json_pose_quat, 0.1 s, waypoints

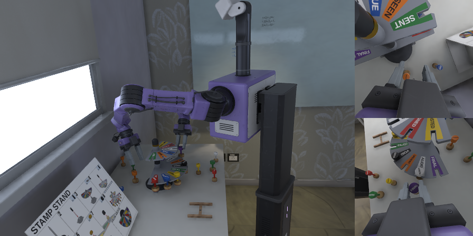R 390 42 127, -24 61 -75, 94 35 -1, 26. L 457 306 146, -39 3 -92, 6 100 0, 49. Base. Camera -434 1085 730, 59 -74 -31, -79 -60 -7
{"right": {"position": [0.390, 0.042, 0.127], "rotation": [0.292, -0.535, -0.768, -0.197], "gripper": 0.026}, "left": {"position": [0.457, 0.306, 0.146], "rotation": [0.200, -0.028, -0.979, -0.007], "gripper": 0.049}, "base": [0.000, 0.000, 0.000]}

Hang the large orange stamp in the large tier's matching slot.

{"right": {"position": [0.461, 0.062, 0.119], "rotation": [0.267, -0.606, -0.714, -0.225], "gripper": 0.000}, "left": {"position": [0.514, 0.283, 0.103], "rotation": [0.150, -0.244, -0.957, -0.039]}}
